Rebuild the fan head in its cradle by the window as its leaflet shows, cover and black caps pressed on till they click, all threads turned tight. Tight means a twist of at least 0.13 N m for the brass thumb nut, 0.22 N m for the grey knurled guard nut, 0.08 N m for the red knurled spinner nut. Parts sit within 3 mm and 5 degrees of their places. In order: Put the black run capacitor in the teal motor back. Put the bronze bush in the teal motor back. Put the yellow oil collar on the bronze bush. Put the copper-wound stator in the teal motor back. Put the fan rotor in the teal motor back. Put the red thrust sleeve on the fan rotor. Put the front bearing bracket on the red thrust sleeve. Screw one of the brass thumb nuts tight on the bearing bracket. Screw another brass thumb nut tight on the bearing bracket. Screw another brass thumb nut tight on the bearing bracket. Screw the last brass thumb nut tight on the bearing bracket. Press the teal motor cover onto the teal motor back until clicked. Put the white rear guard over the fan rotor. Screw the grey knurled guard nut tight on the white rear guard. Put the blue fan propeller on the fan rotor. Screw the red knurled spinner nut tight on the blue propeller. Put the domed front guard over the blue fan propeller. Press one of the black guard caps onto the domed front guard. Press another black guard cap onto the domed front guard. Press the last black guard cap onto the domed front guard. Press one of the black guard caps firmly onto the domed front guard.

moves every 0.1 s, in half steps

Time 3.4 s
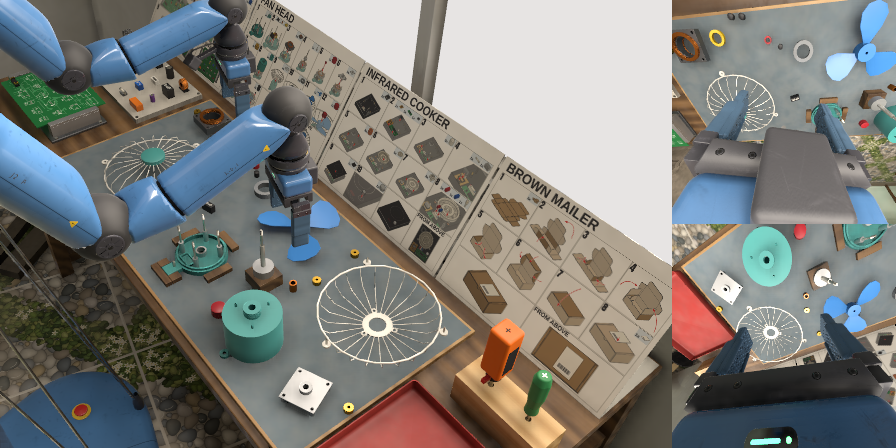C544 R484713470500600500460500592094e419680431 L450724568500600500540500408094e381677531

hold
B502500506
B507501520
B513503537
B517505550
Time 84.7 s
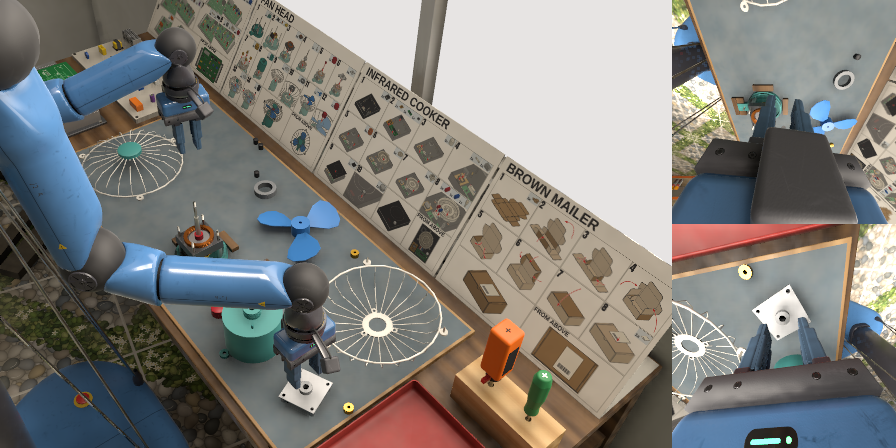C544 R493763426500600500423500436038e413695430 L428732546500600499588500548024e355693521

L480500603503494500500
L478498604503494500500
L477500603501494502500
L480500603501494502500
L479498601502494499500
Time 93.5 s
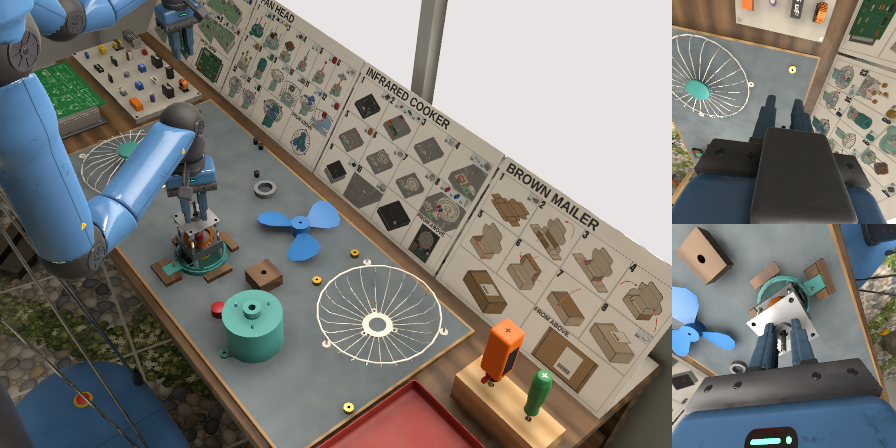C544 R435749509500600500404500472021e404696435 L410732635499600501578500563024e368671567

R500508500
R500508500
R500510500
R500510500
R500510500
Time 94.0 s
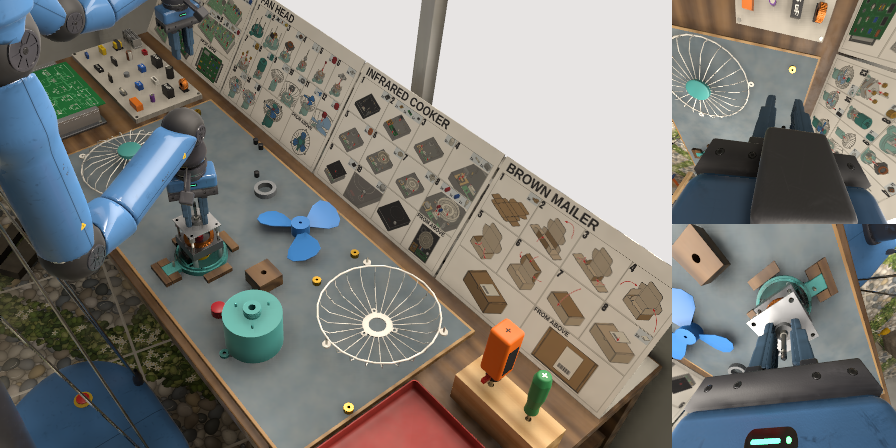C544 R435752509500600500404500472021e404696435 L410732635499600501578500563024e368671567

R500510500
R500510500
R500510500
R499510498
R499510498
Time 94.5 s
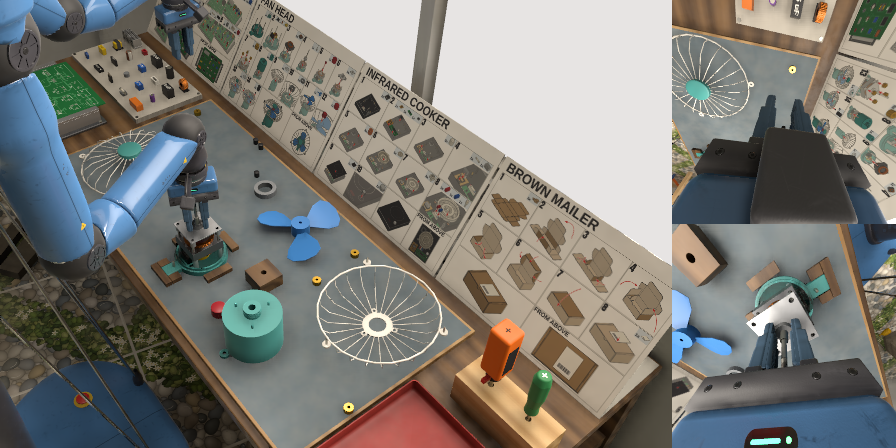C544 R435755509500600500404500472021e404696435 L410732635499600501578500563024e368671567

R500510500
R500510500
R500510500
R500510500
R500508500
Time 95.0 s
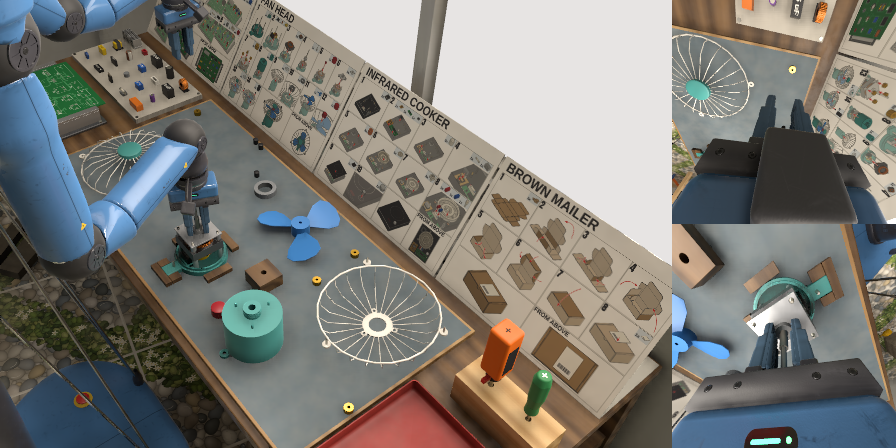C544 R435759509500600500404500472021e404696435 L410732635499600501578500563024e368671567

R500506500
hold
hold
R499500498500500500510
hold
hold
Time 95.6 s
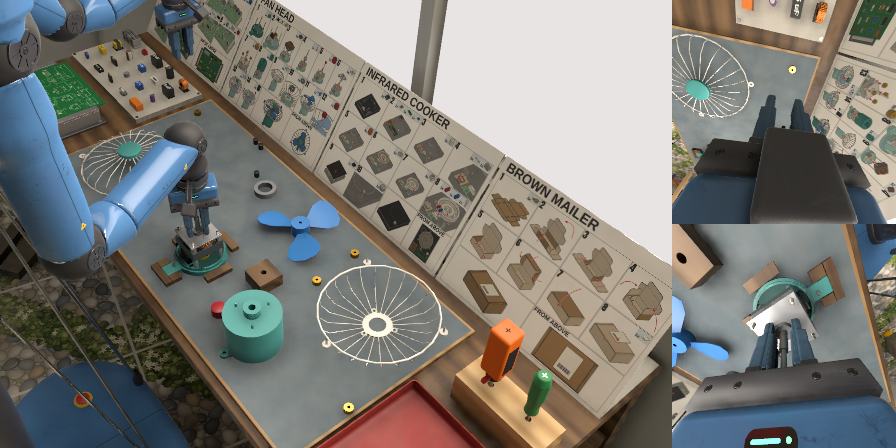C544 R435759509500600500404500472028e404696435 L410732635499600501578500563024e368671567

hold
R500496500 L500498500500500500508
R500472500 L507496509
R500444500 L515496516499500498500
R500422500 L515496516
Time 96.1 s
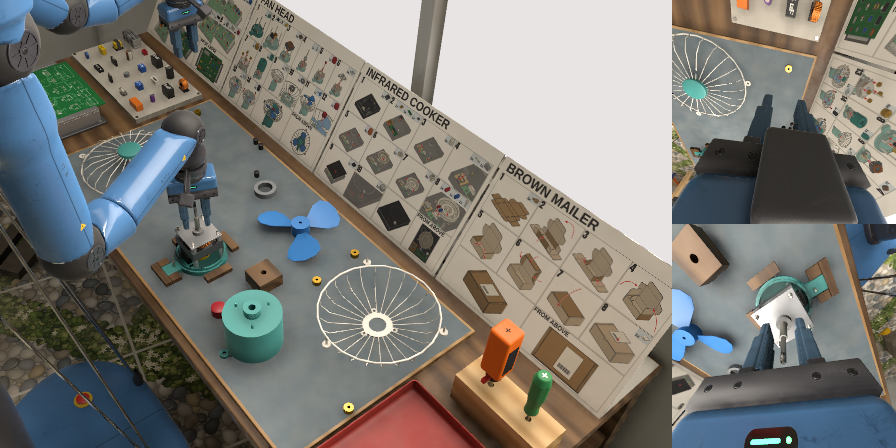C544 R435751509500600501404500472031e404696435 L412731637500600500578500563032e369669569

R501410502 L511496514
R503414500 L506496508
R509430498
R527454496
R549472494
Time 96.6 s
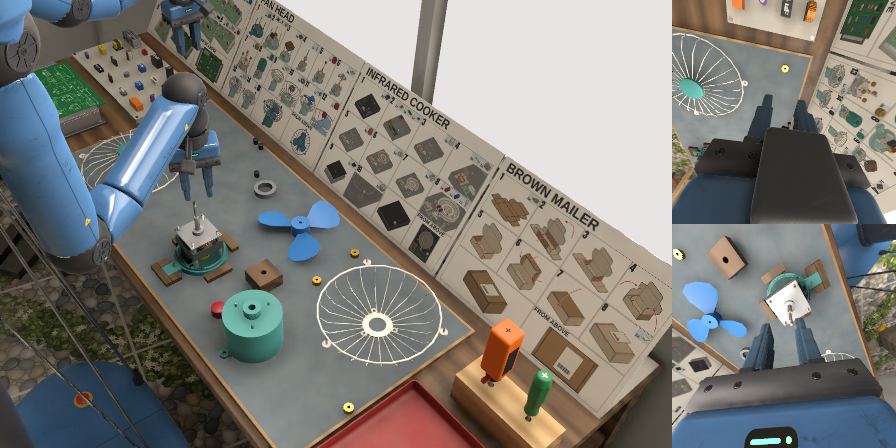C544 R439732509500600501404500472031e406696438 L413731638500600500578500563032e370666571

R572482491
R589486490
R598488488499498498500
R601488489
R598488488 L500500500
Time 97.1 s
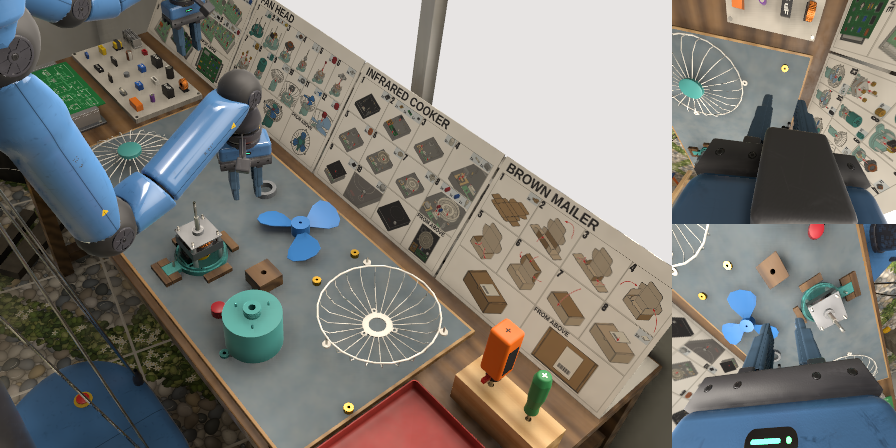C544 R464729506499600500404500471031e414694446 L414731638500600500578500563032e370666571

R598486488
R600486487
R600488487
R598488488
R598488488
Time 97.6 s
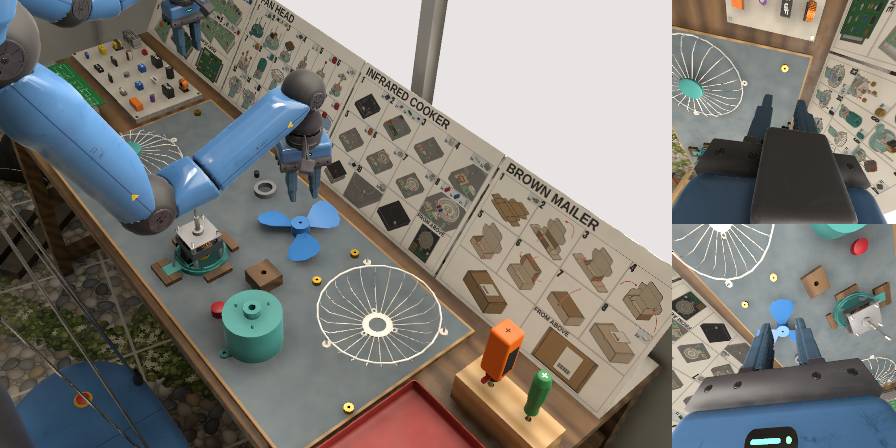C544 R492725502499600500404500471031e430689453 L414731638500600500578500563032e370666571

R598486488499500498500
R598486488
R594486489
R588488489
R565490492500498500500
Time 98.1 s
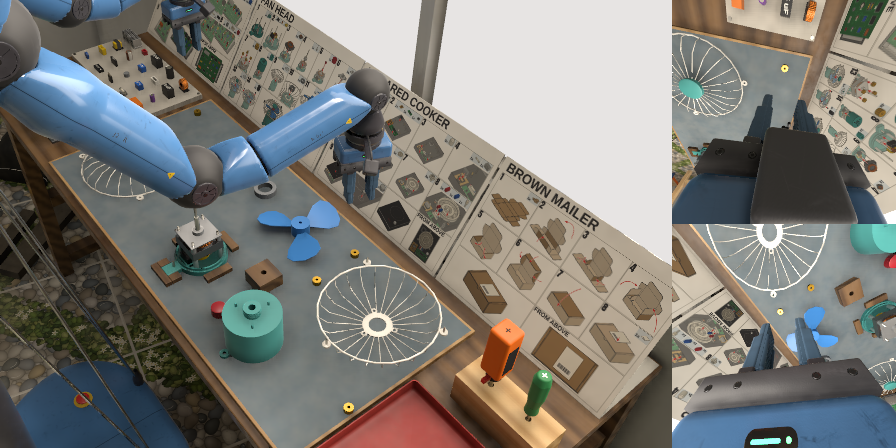C544 R517722498499600500404499471031e448678458 L414731638500600500578500563032e370666571

R540494496
R519496498
hold
hold
L500498500
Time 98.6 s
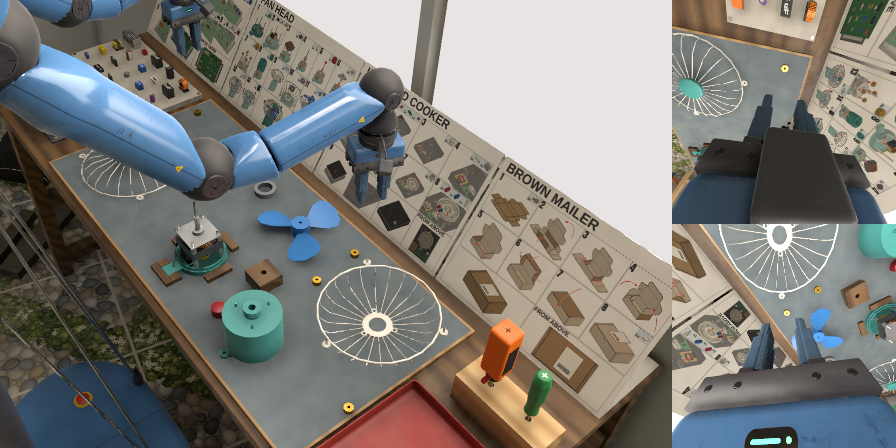C544 R521722498499600500405499470031e453675459 L414731638500600500578500563032e370666571

R500500500
hold
R500502500 L500502500
R500512500e497514500 L500512500e501510502
R499526498e497530500 L499524498e501526502
R499538498e497540500 L499536498e501536502
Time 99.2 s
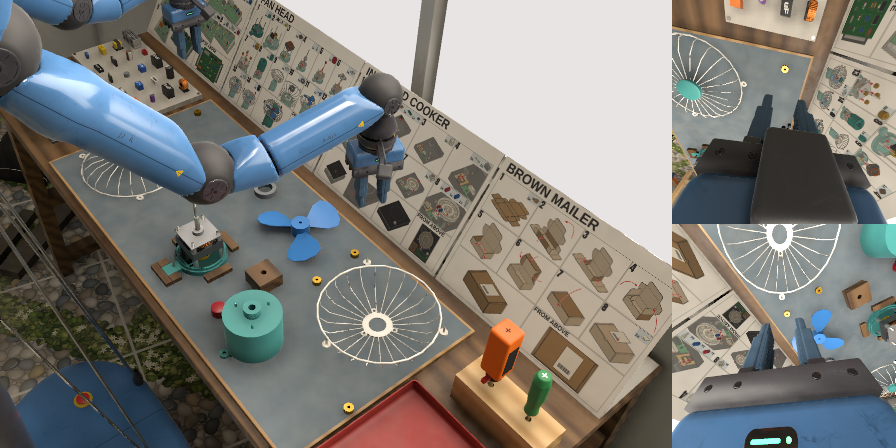C544 R521725498500600500405500470031e452678459 L414734638500600500578500563032e371668571

R500546500e497540500 L500546500e501536502
R501546502e498540501 L501548502e502534503
R501540502e500540500 L500540500e501536502
R500536500e500540500 L499538498e501538502
R499536498e497540500 L499538498e501538502
